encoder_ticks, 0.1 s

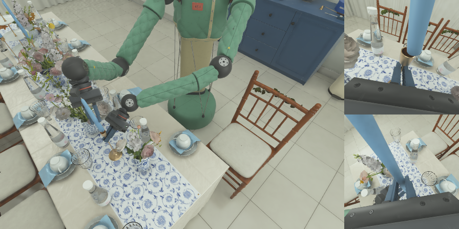R joints 44 31 -3 89 -135 97 161, 938 -478 345, 53 25 -81, 44 -90 1, 18. L joints 68 -14 -85 54 -163 38 58, 928 -487 177, 71 -52 -47, -59 -81 0, 6. Torso joints 726. Camera 1365 -144 954, -61 -3 -79, -5 100 -1
2550,2398,2019,3058,517,3157,3884,18,2821,1885,1085,2657,197,2483,2707,6,726

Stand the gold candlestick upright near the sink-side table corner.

2547,2398,2019,3057,516,3151,3882,0,2821,1885,1085,2657,199,2483,2707,0,726
